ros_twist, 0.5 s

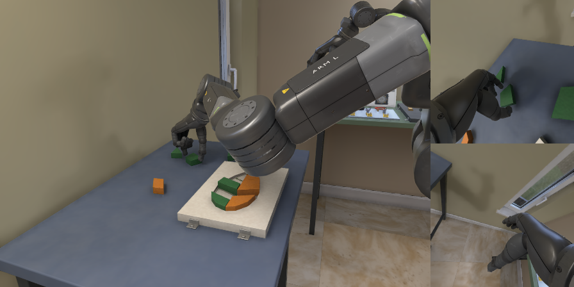R 314 -430 1068, 0 0 -100, 98 -17 0, 96, tips 15 -12 123, 21 106 124, 4 106 125, -13 107 122, -28 104 102. L 561 87 888, 2 0 -100, -98 20 -2, 31, tips 15 -15 124, 15 -79 125, 6 -43 75, -10 -40 66, -21 -39 60. Camera 84 748 1201, 49 -81 -33, -86 -51 -3

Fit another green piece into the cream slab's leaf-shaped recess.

right_twist: {linear: {x: 0.000, y: 0.000, z: 0.000}, angular: {x: 0.00, y: 0.00, z: 0.00}}
right_gripper: {position: 0.096}
right_thumb: {thumb_x: 0.000, thumb_y: 0.000, thumb_z: 0.000}
right_index: {index_x: 0.000, index_y: 0.000, index_z: 0.000}
right_middle: {middle_x: 0.000, middle_y: 0.000, middle_z: 0.000}
right_ring: {ring_x: 0.000, ring_y: 0.000, ring_z: 0.000}
right_little: {little_x: 0.000, little_y: 0.000, little_z: 0.000}
left_twist: {linear: {x: 0.000, y: 0.001, z: -0.008}, angular: {x: 0.00, y: 0.00, z: 0.00}}
left_gripper: {position: 0.021}
left_thumb: {thumb_x: 0.000, thumb_y: -0.013, thumb_z: 0.000}
left_index: {index_x: 0.000, index_y: 0.007, index_z: 0.001}
left_middle: {middle_x: 0.000, middle_y: 0.000, middle_z: 0.000}
left_ring: {ring_x: 0.000, ring_y: 0.000, ring_z: 0.000}
left_little: {little_x: 0.000, little_y: 0.000, little_z: 0.000}
